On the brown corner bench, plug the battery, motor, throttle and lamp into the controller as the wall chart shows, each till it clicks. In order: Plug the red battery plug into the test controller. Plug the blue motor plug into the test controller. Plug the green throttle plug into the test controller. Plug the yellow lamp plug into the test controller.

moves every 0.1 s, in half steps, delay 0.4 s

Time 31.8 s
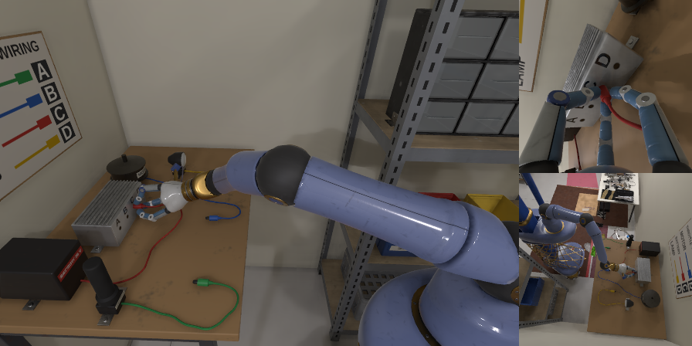C533 R421624403407538502538593499016t500484644i512509646m488508645e515558342

R514490501
R532480499501498497500t500502500
R553472499500496493500t500503500e507454484
R569474498501496490500t500499502i504502500m497502501
R582478497501494490500t500496503i505501501m496502502
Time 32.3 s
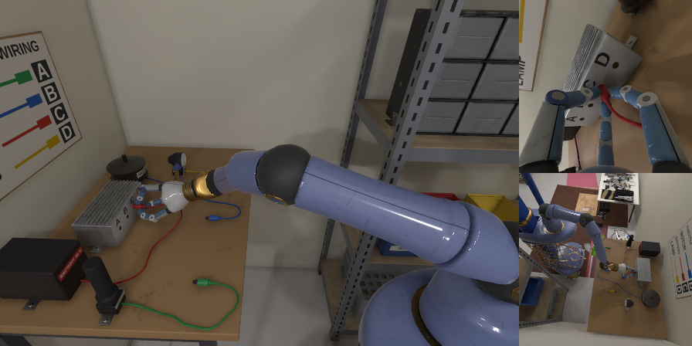C533 R421624403407538502538593499017t500483643i513510646m487509645e515557342

R591484499500494488500t500495503i505501501m496502502
R593490500500494488500m497501501e517454494
R593494500500494488500e516462495
R595500499500494488500t500499500i501500500e516466500
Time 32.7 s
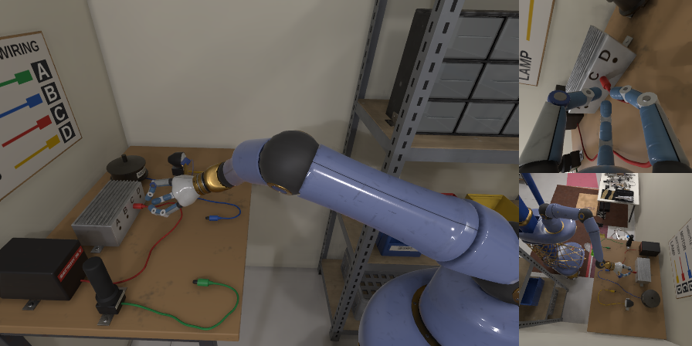C533 R430619402408540501540592500015t500485643i513509646m487509645e516549340

R595506499499494487500t500499500e518470506
R593510500497494488500e515478510
R591514499498494489500e513484513
R580522501501494490500e508492514
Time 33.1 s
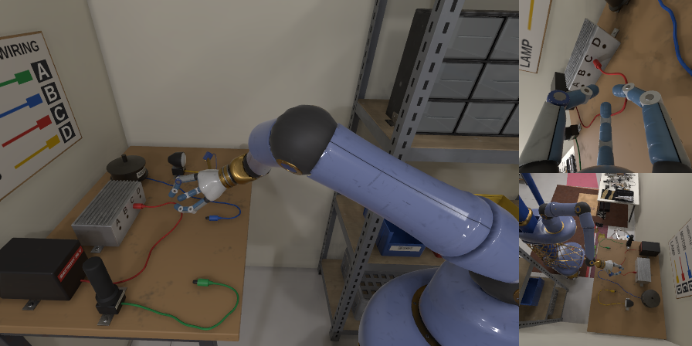C533 R451616402412548499548588502025t500480647i518511647m482511647e520539338

R563526500499494491500e506500513
R542526500499496494500
R524524502500498496500
R510518501
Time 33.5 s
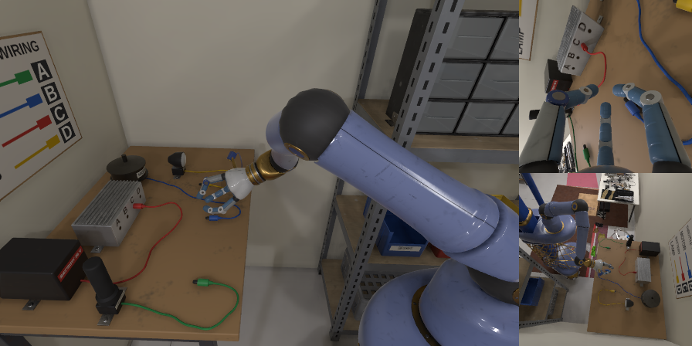C533 R471617402416554496554584503026t500479647i518511647m482511647e523535340

R503512498
hold
R500502500499500498500
hold
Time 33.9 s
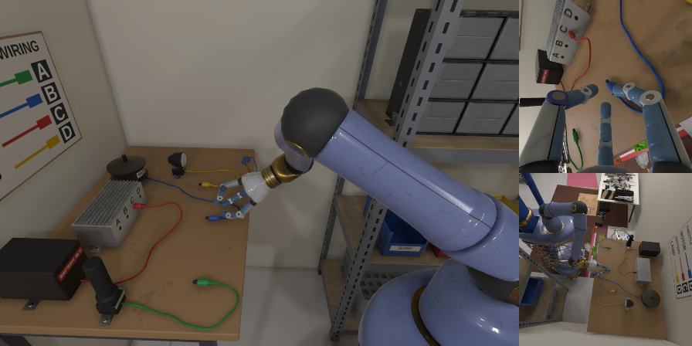C533 R480622401418557494557582504026t500479647i518511647m482511647e523536342

hold
hold
R486510497500504500500
R471518494500508500500
